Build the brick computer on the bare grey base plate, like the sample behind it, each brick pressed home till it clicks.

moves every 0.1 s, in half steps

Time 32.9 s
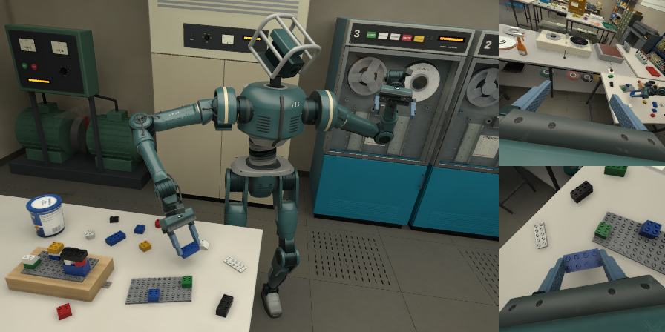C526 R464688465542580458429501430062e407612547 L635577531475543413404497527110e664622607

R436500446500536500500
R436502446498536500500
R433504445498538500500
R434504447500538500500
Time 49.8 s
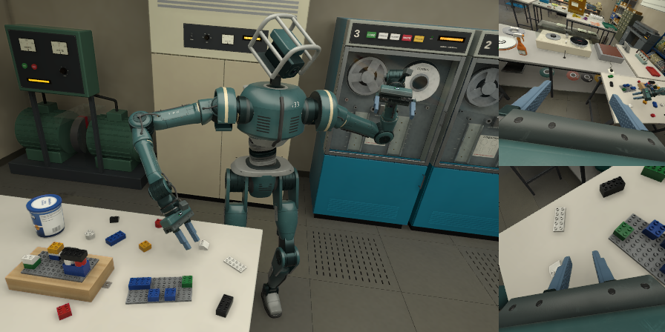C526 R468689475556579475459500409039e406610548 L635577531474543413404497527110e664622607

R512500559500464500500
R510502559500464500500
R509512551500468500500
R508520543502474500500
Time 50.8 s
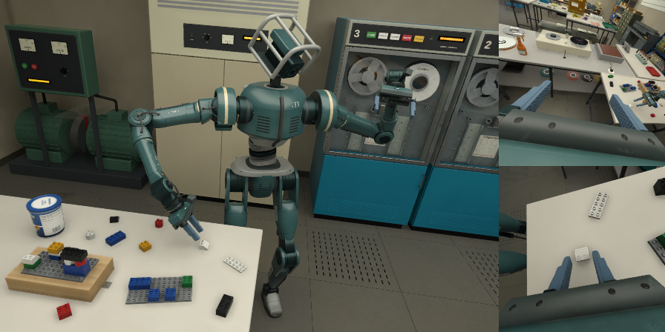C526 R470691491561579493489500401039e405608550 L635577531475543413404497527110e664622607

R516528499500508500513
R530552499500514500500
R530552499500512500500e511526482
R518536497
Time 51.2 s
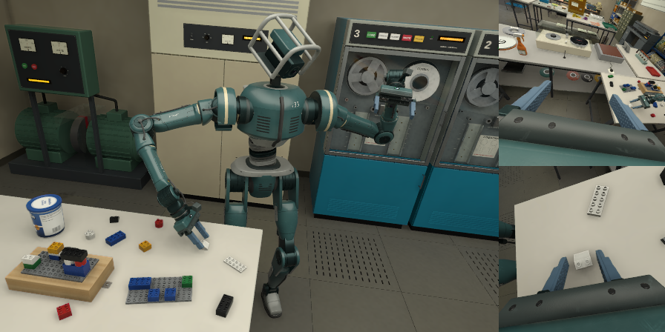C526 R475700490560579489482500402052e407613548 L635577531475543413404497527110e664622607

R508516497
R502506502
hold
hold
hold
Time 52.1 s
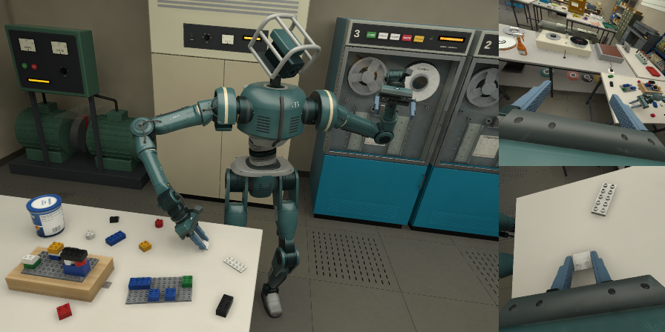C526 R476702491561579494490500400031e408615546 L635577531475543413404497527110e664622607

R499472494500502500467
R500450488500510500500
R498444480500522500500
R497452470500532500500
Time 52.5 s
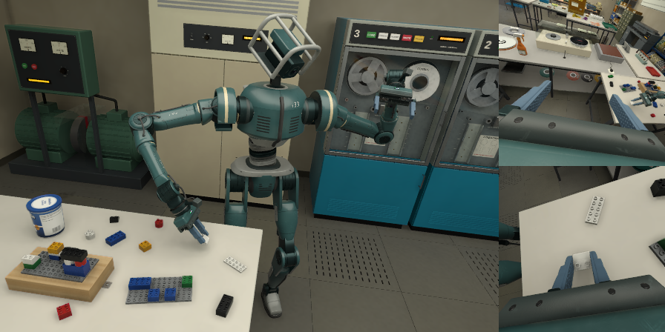C526 R476692488560579488479500402030e406611548 L635577531475543413404497527110e664622607

R495462462500538500500
R495468458500538498500
R494474452500538498500
R493480448500538500500
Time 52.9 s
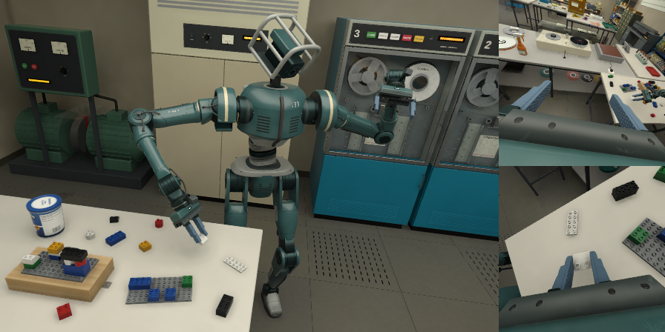C526 R474686478555579472453501412030e406608549 L635577531475543413404497527110e664622607

R493484448500538500500
R491488447498540500500
R491492447500540500500
R491496447500538500500
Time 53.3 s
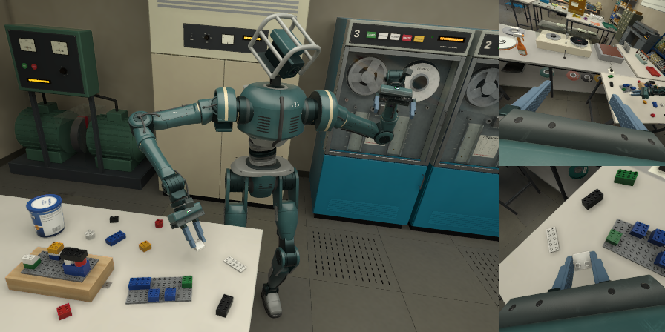C526 R473684467544579458430500428030e407610546 L635577531475543413404497527110e664622607

R490498445500538500500
R491500447500538500500
R489502447500540500500
R489504449500540500500
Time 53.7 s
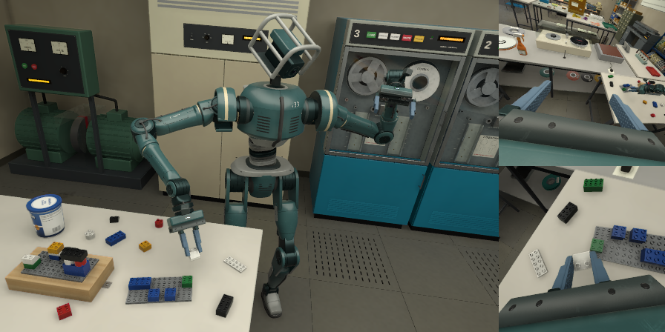C526 R471684455530579447413500450030e410614542 L635577531475543413404497527110e664622607

R489506449500538500500
R489512451500538500500
R488520453500540500500
R489528463498538500500e528528473
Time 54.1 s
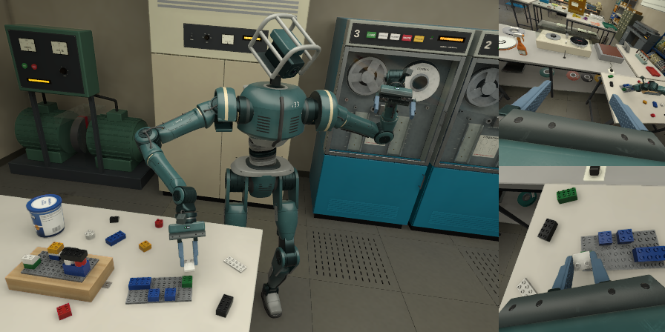C526 R468687445514579441403500477030e415621536 L635577531475543413404497527110e664622607

R493530475498528500500
R496530487500516500500
R497520496502508500500
R500506500
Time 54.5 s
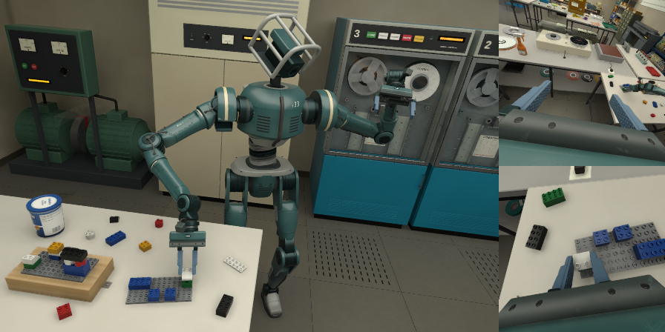C526 R467692443508579440401500488030e419625532 L635577531475543413404497527110e664622607

hold
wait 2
R498506502
R498512502
R498516502
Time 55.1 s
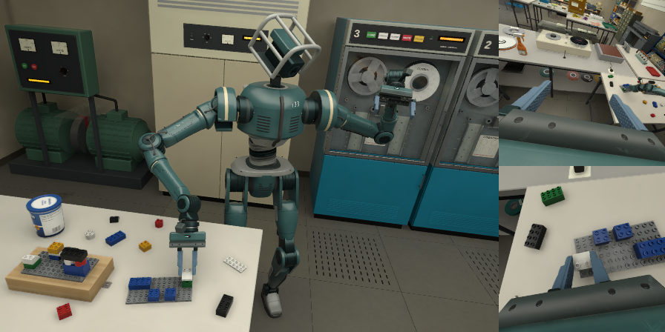C526 R467693443508579440401500488030e419626532 L635577531475543413404497527110e664622607

R500514500
hold
hold
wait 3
R500512500
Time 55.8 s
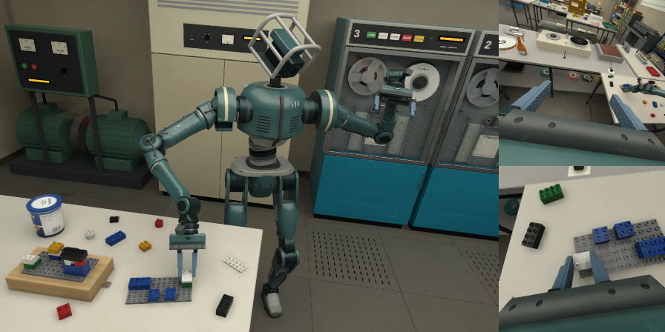C526 R467695443508579439401500488030e419626532 L635577531475543413404497527110e664622607

R500522500502498500500
R500528500
R500526500504500499500
R500516500502500500500
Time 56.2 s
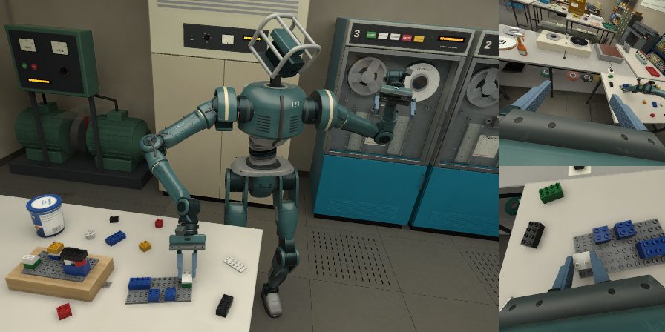C526 R467696443508579439401500487030e420627532 L635577532474542413404497527110e664622607

R500506500500500500500
R500502500
hold
hold
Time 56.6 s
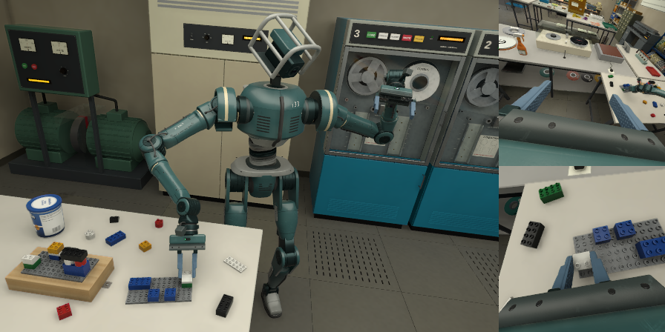C526 R467696443508579439401500487030e420627533 L635577531475543413404497527110e664622607

R502502500500500500522
hold
hold
hold
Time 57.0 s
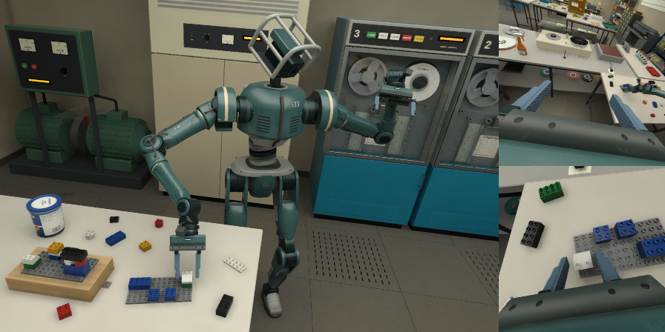C526 R467696443508579440401500487050e420627532 L635577531475543413404497527110e664622607

hold
hold
R494484503500498500500
R485458509
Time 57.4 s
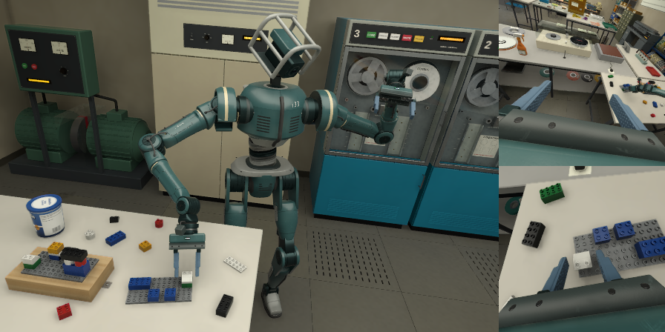C526 R467694443508579440401500487052e419626533 L635577531475543413404497527110e664622607

R469440520500492500500
R447440536500482500500
R429450547500476500500
R420464555500474500500
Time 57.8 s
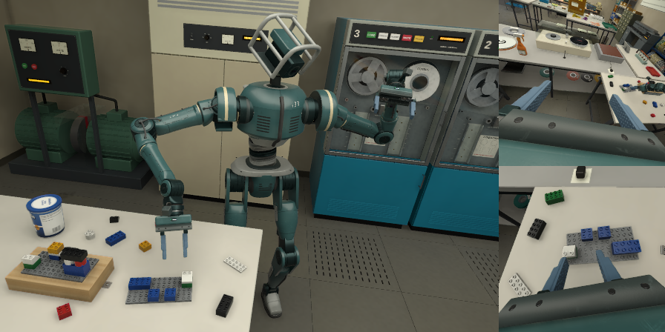C526 R457683450515579441403500476052e410614542 L635577531474543413404497527110e664622607

R417476557500472500500
R417484557500472498500
R416490555500474500500
R422494552500476500500
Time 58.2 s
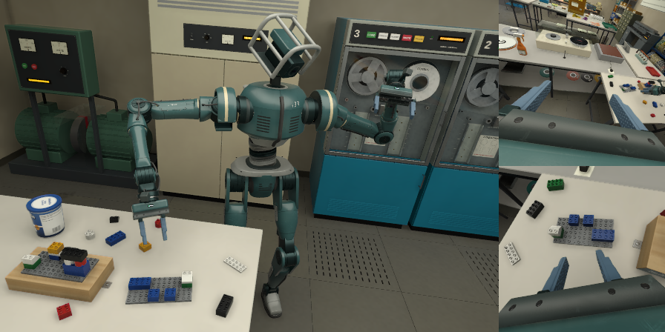C526 R437679463527579445410500456052e403600556 L635577531474543413404497527110e664622607

R428498551500478500500
R428500549500478500500
R426502552500476500500
R422506554500474500500
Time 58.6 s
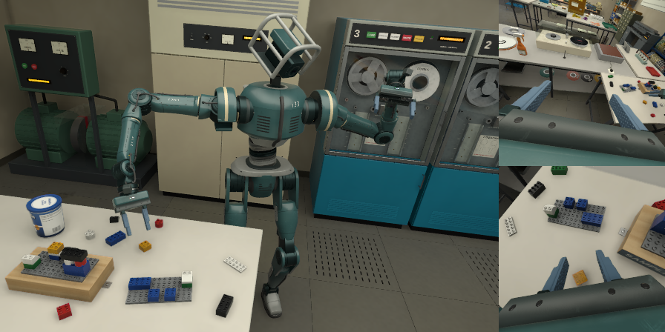C526 R423679473535579450417500443052e402592563 L635577531474543413404497527110e664622607

R419510557500474500500
R419516557500472498500
R415520560498472498500
R419528557498472500500
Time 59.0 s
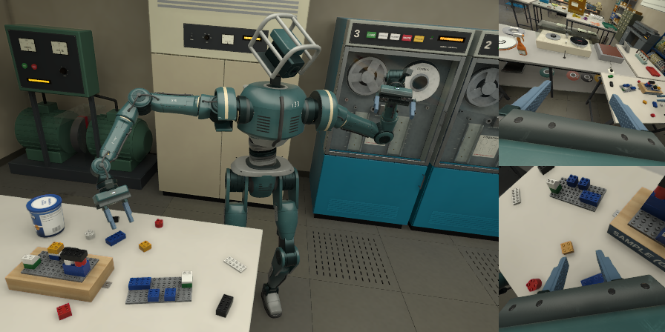C526 R402682487546578457432500427052e401593565 L635577531474543413404497527110e664622607

R420534555500474502500
R439540543500478500500
R457540532500484500500
R476528516
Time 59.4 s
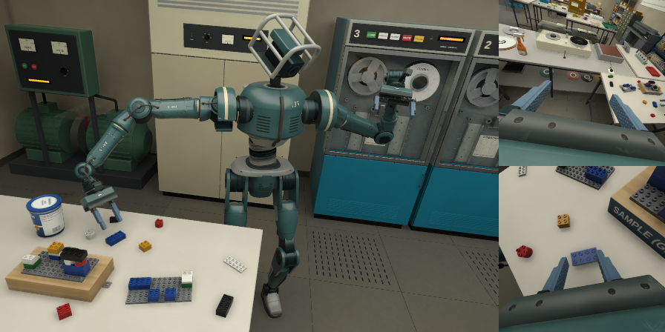C526 R390690495552578464443500418052e402600558 L635577531474543413404497527110e664622607

hold
hold
hold
R500502500
hold
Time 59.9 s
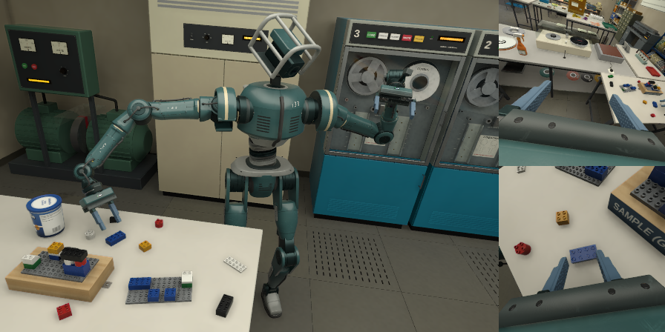C526 R390691495551578464443500418052e403601557 L635577531475543413404497527110e664622607

hold
hold
R505514495500500500532
R510530490
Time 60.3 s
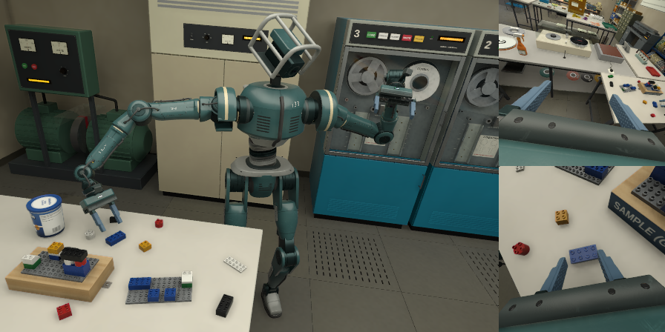C526 R390692495551578464443500418056e403602557 L635577531475543413404497527110e664622607

R514538487
R514536487
R514534489
R511530492
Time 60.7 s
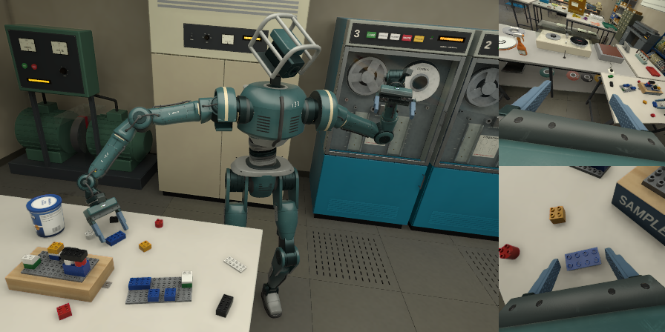C526 R394701492551578464443500418084e404607553 L635577531475543413404497527110e664622607

R507518495
hold
hold
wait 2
R500500500500498500460
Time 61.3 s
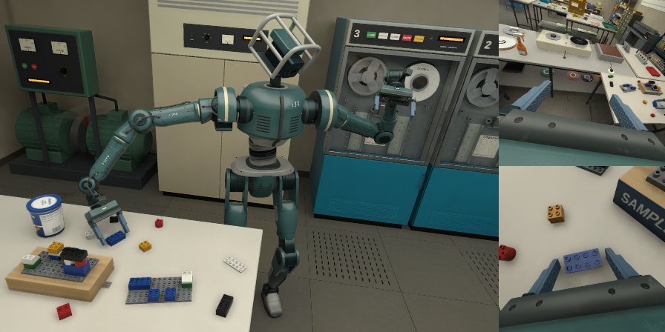C526 R394702492551578464443500418084e405608551 L635577531475543413404497527110e664622607

R500500500500498500460
R500500500500500500460
R500500500500500500460
R500500500500500500460
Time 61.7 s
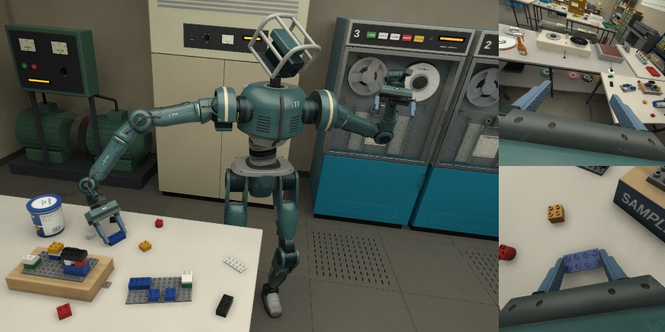C526 R394702492552578465443500418062e405609551 L635577531475543413404497527110e664622607

R500500500500500500490
R502484498500502500490
R505456491500504500490
R515434479500512500500
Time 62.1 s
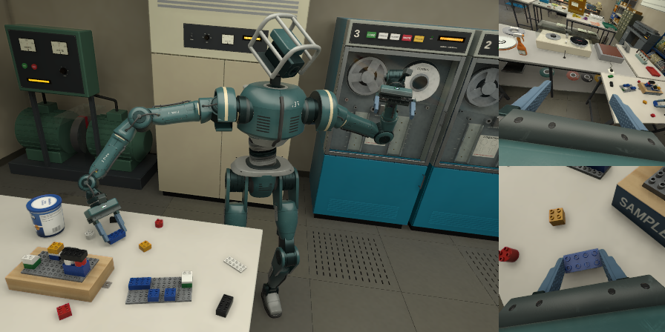C526 R395698491551578464442500418062e404605553 L635577531475543413404497527110e664622607

R526424461500522500500
R537430445500528500500
R545440433500532498500
R552454426500534498500
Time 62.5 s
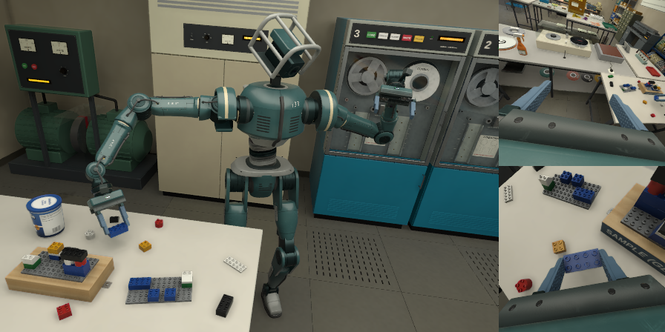C526 R402684480543578455428500431062e402596561 L635577531475543413404497527110e664622607

R557466419498534498500
R558480417500534500500
R558492415500534500500
R556502417500534500500
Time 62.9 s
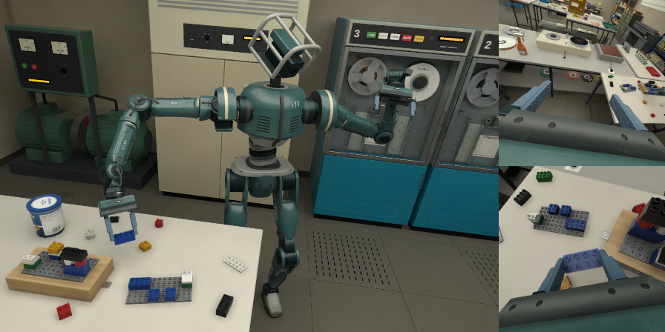C526 R413679465532578447415500448062e402598558 L635577531475543413404497527110e664622607

R556510417500534498500
R555522419500534498500
R553532422498534500500e527540432
R545538433498532500500
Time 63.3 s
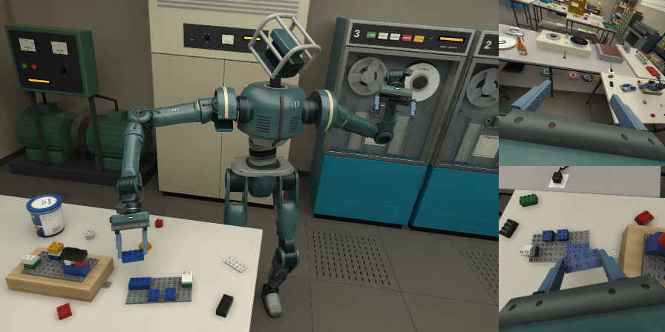C526 R426683446517578440404501473062e407607546 L635577531475543413404497527110e664622607

R533540447498528500500
R517544471502520500500
R508538486502512500500
R503526495
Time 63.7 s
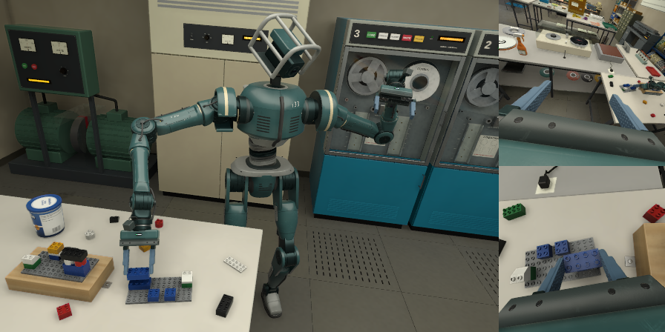C526 R431690438509578438401501487062e412613537 L635577531475543413404497527110e664622607

R500512500
hold
hold
hold
hold
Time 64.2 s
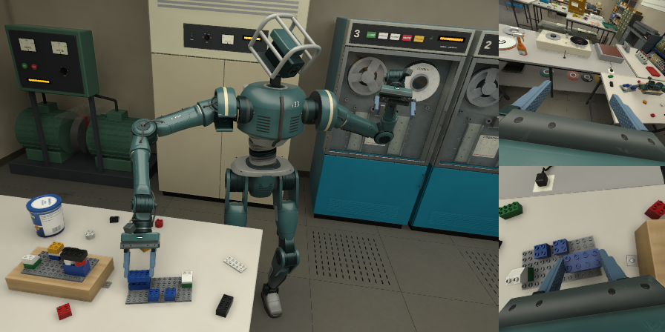C526 R432693438508578438401501488062e412613536 L635577531475543413404497527110e664622607

R500504500
R498510500
R500514500
R500512500
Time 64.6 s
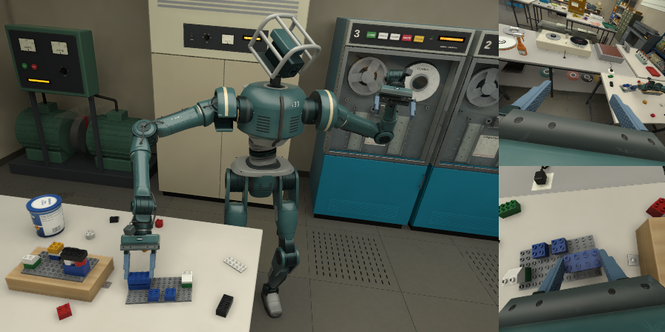C526 R432695438508578438401501488062e413614536 L635577531475543413404497527110e664622607

hold
hold
R500504500500500500500
hold
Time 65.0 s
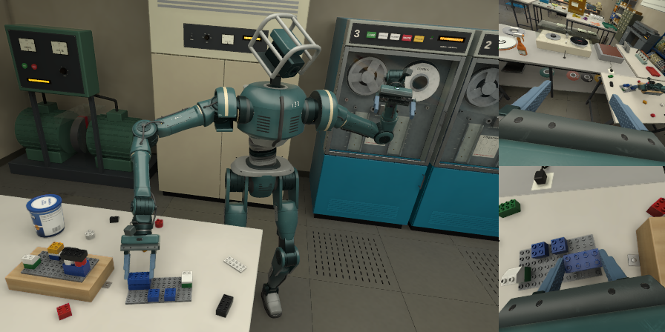C526 R432695438508578438401501488062e413614536 L635577531475543413404497527110e664622607

hold
R500518500502500502500
R500530500504500501500
R500538500
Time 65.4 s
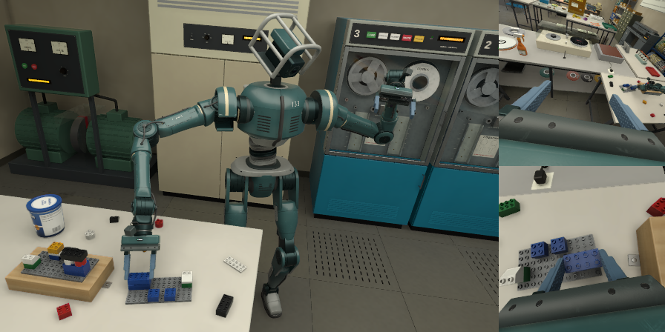C526 R432696438508578438401500488062e413615535 L636577532474542413404497527110e664622607

R500540500506500501500
R500524500504500499500
R500508500500500500500
R500504500
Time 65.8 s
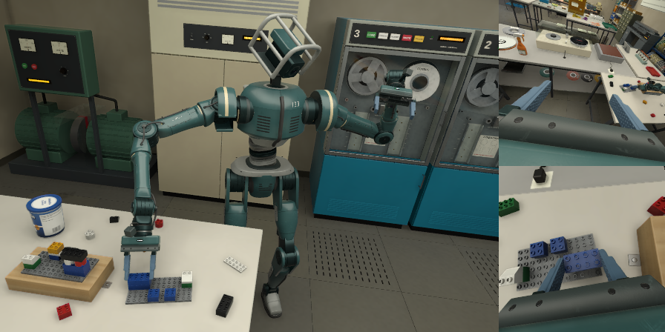C526 R432696438508578438401500488062e413615536 L635577531475543413404497527110e664622607

hold
hold
hold
R500504500500500500522
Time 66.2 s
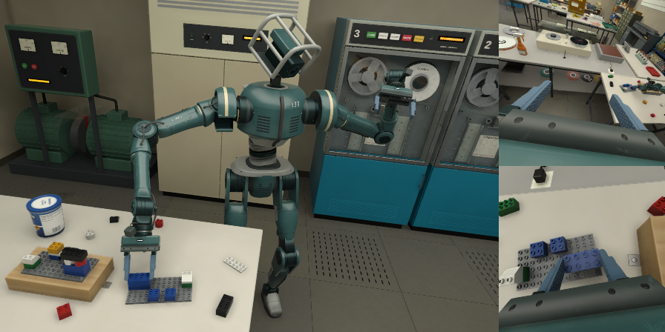C526 R432696438508578438401500488062e413615536 L635577531475543413404497527110e664622607

hold
hold
hold
hold
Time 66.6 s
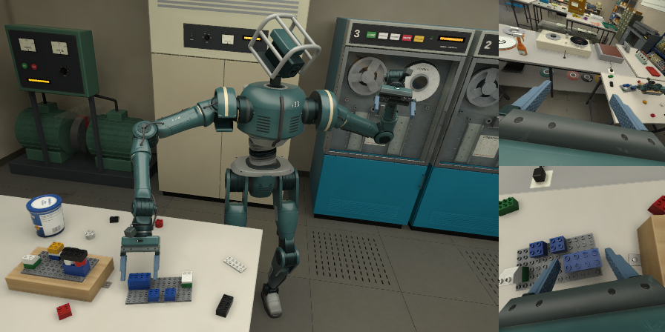C526 R432696438508578438401500488084e413615536 L635577531475543413404497527110e664622607

hold
R502496500
R511474504500502500500
R524450510500506500500
R551450522500514500500
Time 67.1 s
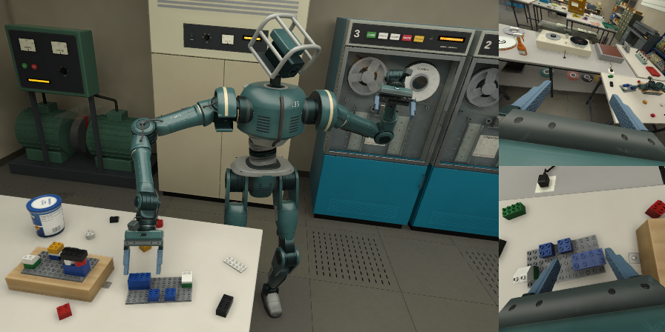C526 R435690440506578438400500491084e412613537 L635577531475543413404497527110e664622607

R575464531500522500500
R588480535500528500500
R590490537500530500500e513514481
R592498538500530498500e521522472
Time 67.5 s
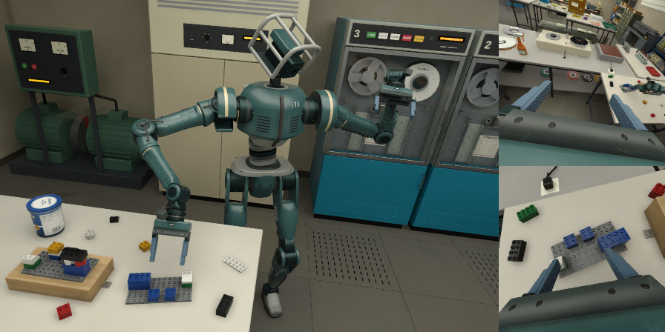C526 R453685448493578438401500511084e412614537 L635577531475543413404497527110e664622607

R594498538498530498500e530530464
R594500540500530500500
R591502541500528500500
R591504541500528500500
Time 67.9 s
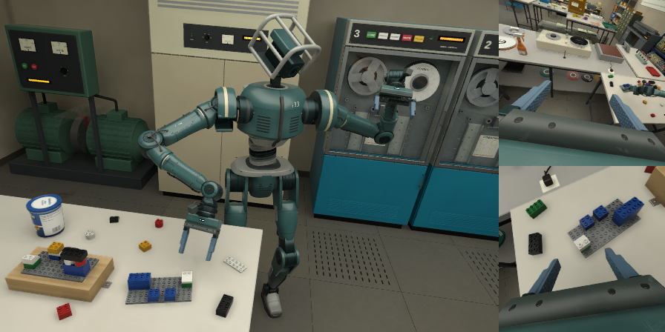C526 R471685455482578440404500529084e420622528 L635577531475543413404497527110e664622607

R593506542500528500500
R592508540500530500500e578546450
R593512542500530500500e589544450
R589514541500528502500e593528449
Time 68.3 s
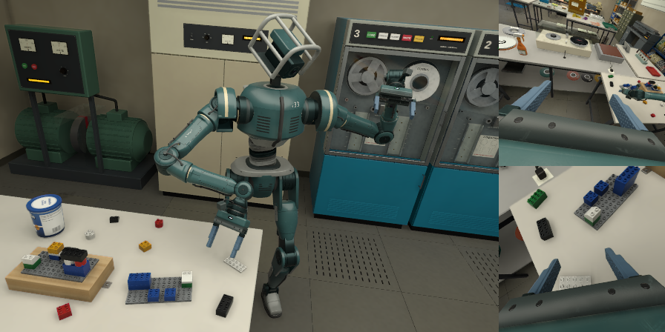C526 R491687464470578445413501549084e437632518 L635577531475543413404497527110e664622607

R584520538500526502500e594510449
R568526529500520500500e580500459
R546530520500514500500e559502475
R522520512500508500500e531504490
